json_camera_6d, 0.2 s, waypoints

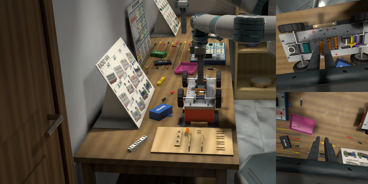R 244 -323 2164, 6 93 36, -18 36 -91, 16. L 281 -57 1836, 6 93 36, -18 36 -91, 13. Base. Camera 760, -6 -93 -36
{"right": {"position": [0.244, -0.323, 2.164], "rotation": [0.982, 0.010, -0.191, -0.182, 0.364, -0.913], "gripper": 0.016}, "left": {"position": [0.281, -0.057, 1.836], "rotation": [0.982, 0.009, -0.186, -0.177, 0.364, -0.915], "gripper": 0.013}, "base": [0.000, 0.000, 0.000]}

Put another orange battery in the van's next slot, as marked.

{"right": {"position": [0.243, -0.323, 2.164], "rotation": [0.981, 0.013, -0.194, -0.185, 0.364, -0.913], "gripper": 0.016}, "left": {"position": [0.283, -0.043, 1.842], "rotation": [0.982, 0.013, -0.187, -0.178, 0.365, -0.914], "gripper": 0.000}, "base": [0.000, -0.001, 0.001]}
